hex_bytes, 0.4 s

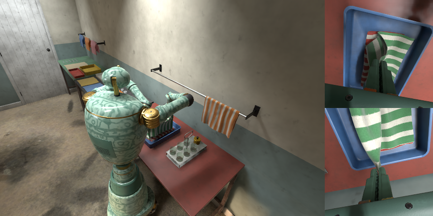R 107 908 1268, 10 99 9, -64 0 77, 2. L -91 904 1119, 10 99 9, -63 0 78, 2. Base. Camera 1084, 1 55 84, 100 -2 0

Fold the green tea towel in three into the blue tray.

7FF68D7AF800800800F317F86837C5800800800FFF800800800
